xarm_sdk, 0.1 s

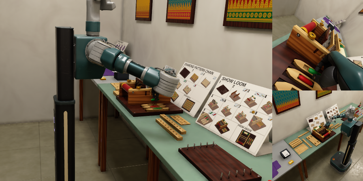R 449 31 880, 0 11 -99, 0 99 11, 1, tips 15 36 124, 16 59 125, 7 45 65, -10 42 58, -22 41 52. Base. Camera -245 -1470 1348, 34 91 -25, 94 -34 5
arm.set_servo_cartesian([449.0, 31.4, 880.2, 173.9, 0.2, -180.0])
arm.set_gripper_position(10)
arm.move_thumb(14.7, 35.9, 124.3)
arm.move_index(16.1, 59.5, 125.0)
arm.move_middle(6.9, 44.8, 64.5)
arm.move_ring(-10.1, 41.7, 57.6)
arm.move_little(-21.7, 41.3, 52.1)
base.move(0.0, 0.0, 0.0)

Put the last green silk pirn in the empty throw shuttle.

arm.set_servo_cartesian([443.1, 49.8, 867.9, 173.5, 0.1, -180.0])
arm.set_gripper_position(0)
arm.move_thumb(15.2, 42.8, 122.4)
arm.move_index(16.9, 53.2, 123.0)
arm.move_ring(-10.4, 41.2, 58.1)
arm.move_little(-21.4, 41.3, 52.0)
base.move(0.0, -0.1, 0.0)
